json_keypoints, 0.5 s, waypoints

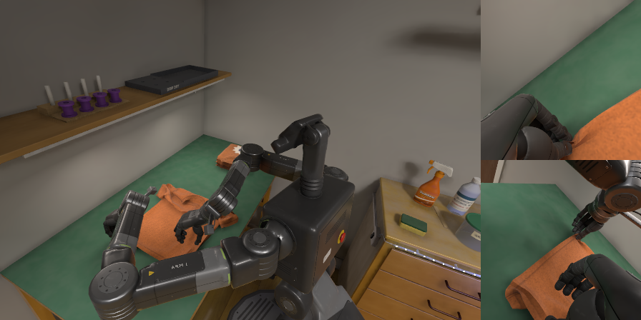R 331 239 77, 2 1 -100, 83 56 2, 37, tips 15 21 125, 21 72 126, 4 73 125, -12 73 122, -28 75 110. L 567 365 29, -1 -1 -100, -94 -34 2, 0, tips 15 -40 125, 22 -51 126, 2 -48 126, -13 -47 122, -28 -49 109. Base. Camera -144 584 776, 54 -66 -52, -74 -67 8
{"right": {"points": [328.6, 237.5, 197.0, 307.3, 223.4, 76.4, 354.2, 255.0, 77.7], "thumb": [15.4, 21.1, 124.7], "index": [20.8, 72.4, 125.6], "middle": [3.9, 72.9, 125.4], "ring": [-12.3, 72.6, 121.5], "little": [-27.6, 74.8, 109.6]}, "left": {"points": [568.4, 366.4, 149.2, 557.4, 361.6, 29.4, 576.2, 368.4, 29.0], "thumb": [15.1, -39.5, 125.2], "index": [21.7, -51.0, 125.9], "middle": [1.8, -48.4, 126.1], "ring": [-12.7, -46.5, 121.6], "little": [-27.9, -49.2, 108.8]}, "base": [0.0, 0.0, 0.000]}

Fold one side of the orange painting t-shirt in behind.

{"right": {"points": [393.2, 177.2, 201.1, 369.3, 165.3, 80.8, 419.9, 190.6, 81.5], "thumb": [15.4, 21.2, 124.7], "index": [20.8, 72.3, 125.6], "middle": [3.9, 73.0, 125.4], "ring": [-12.2, 72.4, 121.5], "little": [-27.5, 74.8, 109.7]}, "left": {"points": [568.5, 366.4, 149.0, 557.4, 361.7, 29.2, 576.2, 368.5, 28.9], "thumb": [20.6, -82.0, 100.8], "index": [17.9, -25.0, 112.8], "middle": [5.7, -36.8, 119.3]}}
